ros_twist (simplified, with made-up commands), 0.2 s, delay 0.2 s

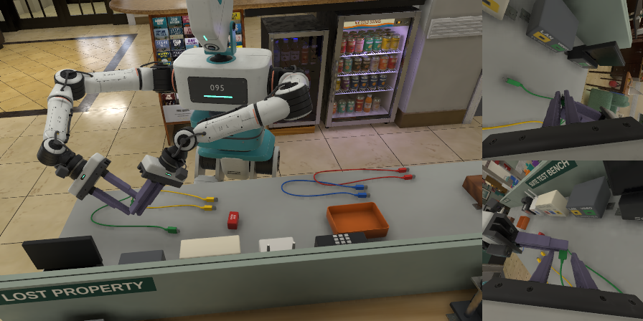R 523 -177 103, 0 77 -64, 41 -58 -70, 44. L 542 -156 101, 39 -56 -73, 52 -51 68, 10. Base. Camera 1158 304 762, -79 -18 -59, -19 98 -5

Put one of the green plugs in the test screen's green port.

right_twist: {linear: {x: 0.000, y: 0.000, z: 0.000}, angular: {x: 0.00, y: 0.00, z: 0.00}}
right_gripper: {position: 0.000}
left_twist: {linear: {x: 0.000, y: 0.000, z: 0.000}, angular: {x: 0.00, y: 0.00, z: 0.00}}
left_gripper: {position: 0.000}
cmd_vel: {linear: {x: 0.000, y: 0.000}, angular: {z: 0.00}}
